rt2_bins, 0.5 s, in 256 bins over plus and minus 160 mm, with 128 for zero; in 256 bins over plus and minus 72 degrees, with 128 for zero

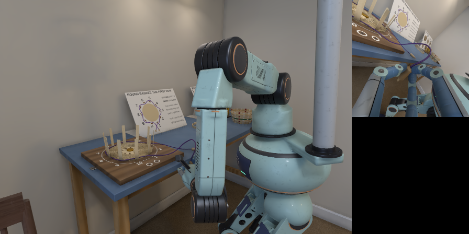R 281 93 869, 6 -100 -5, -98 -6 18, 7, tips 0 -16 147, 7 7 143, -4 8 142. Base. Camera 349 749 1198, -1 -97 -23, -100 1 0

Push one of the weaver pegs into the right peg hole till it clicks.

0 173 71 138 125 128 111 223 128 128 128 128 128 128 128 128 128 128 128 128
